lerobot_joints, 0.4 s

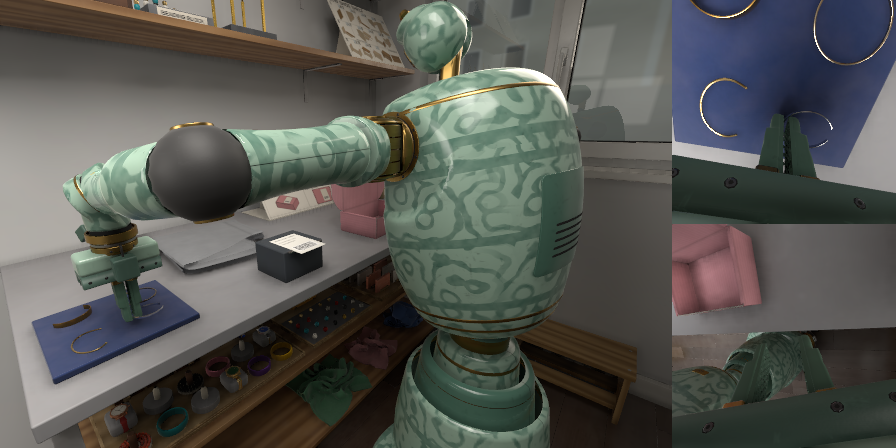R joints 128 101 -94 124 151 -109 49, 375 -382 188, 14 41 -90, 26 -89 -36, 30. L joints 103 112 -98 101 118 -95 28, 301 621 36, 1 0 -100, 17 -99 1, 4. Torso joints 199. Base. Camera -297 627 338, 76 -58 -30, -61 -79 -2
{"right_j1.pos": 128.4, "right_j2.pos": 101.1, "right_j3.pos": -94.1, "right_j4.pos": 124.1, "right_j5.pos": 150.7, "right_j6.pos": -109.2, "right_j7.pos": 48.7, "right_grip.pos": 28, "left_j1.pos": 103.0, "left_j2.pos": 111.7, "left_j3.pos": -98.2, "left_j4.pos": 101.5, "left_j5.pos": 117.7, "left_j6.pos": -95.0, "left_j7.pos": 28.3, "left_grip.pos": 3, "t1.pos": 199.5, "forward.pos": 0.0, "left.pos": 0.0, "turn_left.pos": 0.0}

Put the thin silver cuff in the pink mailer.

{"right_j1.pos": 128.4, "right_j2.pos": 101.1, "right_j3.pos": -94.1, "right_j4.pos": 124.1, "right_j5.pos": 150.6, "right_j6.pos": -109.1, "right_j7.pos": 48.7, "right_grip.pos": 28, "left_j1.pos": 100.3, "left_j2.pos": 111.2, "left_j3.pos": -84.8, "left_j4.pos": 112.5, "left_j5.pos": 127.6, "left_j6.pos": -108.9, "left_j7.pos": 46.8, "left_grip.pos": 0, "t1.pos": 200.0, "forward.pos": 0.0, "left.pos": 0.1, "turn_left.pos": 0.0}
